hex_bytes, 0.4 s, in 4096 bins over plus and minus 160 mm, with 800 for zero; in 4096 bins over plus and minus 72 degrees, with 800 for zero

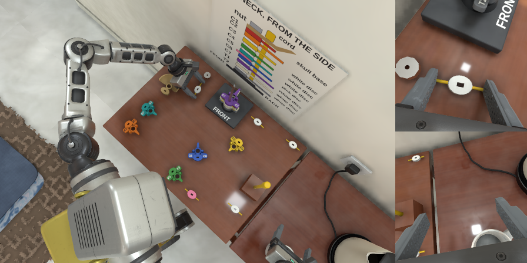R 295 930 -123, 45 73 51, 75 0 -66, 94. L 2 1101 438, 54 79 -29, -47 0 -88, 65. Base. Camera 1117, 0 97 23, 100 0 0

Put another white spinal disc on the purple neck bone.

80080080080080080025C8478007A680080080088F800800800
